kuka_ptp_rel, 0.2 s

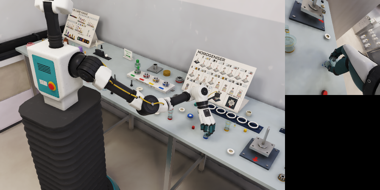R joints 27 45 54 3 -99 104, 337 -694 45, 0 0 -100, -66 -75 0, 20, tips 15 28 124, 23 63 125, 6 64 125, -10 40 64, -21 39 57. Torso joints 391. Base. Camera -825 -938 1017, 73 41 -55, 50 -86 2

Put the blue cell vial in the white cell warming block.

PTP_REL {A1 -1.48, A2 1.11, A3 4.28, A4 1.34, A5 -2.10, A6 -1.20}
GRIP(5.4)
SET_middle({middle_x 0.2, middle_y -1.0, middle_z 0.7})
SET_ring({ring_x 0.1, ring_y -0.1, ring_z -2.5})
SET_little({little_x 0.1, little_y 0.0, little_z -1.2})
